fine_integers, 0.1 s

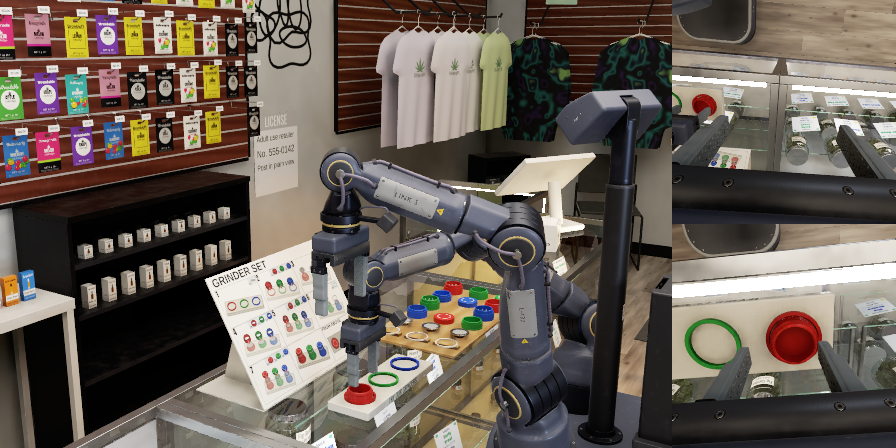R 406 240 70, 0 0 -100, -1 100 0, 68. L 308 473 323, 0 0 -100, 0 100 0, 110. Base. Camera -368 1510 748, 54 -81 -23, -83 -55 0
40598,23973,7032,-104,31379,-34,6793,30840,47302,32292,2,-31400,13,11000,0,0,0

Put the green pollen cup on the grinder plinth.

40460,18729,7171,-94,31392,-21,6793,30857,47270,32306,1,-31397,3,11000,-1,-3,0
